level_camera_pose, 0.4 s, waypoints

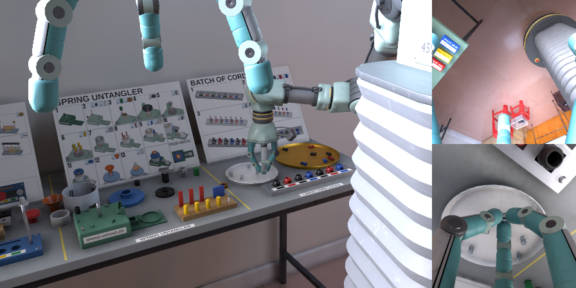R 118 512 1167, 0 100 0, -88 0 -47, 6, tips 0 -11 146, 10 6 147, -9 5 147. L -50 56 317, 0 100 0, -15 0 99, 142, tips 0 82 147, 71 -41 147, -71 -41 147. Base. Camera 553, -2 34 94, 100 5 0
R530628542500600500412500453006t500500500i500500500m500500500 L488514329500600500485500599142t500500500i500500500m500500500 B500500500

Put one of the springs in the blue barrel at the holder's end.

R544620543500600500425500434000t500501500i498499499m503499499
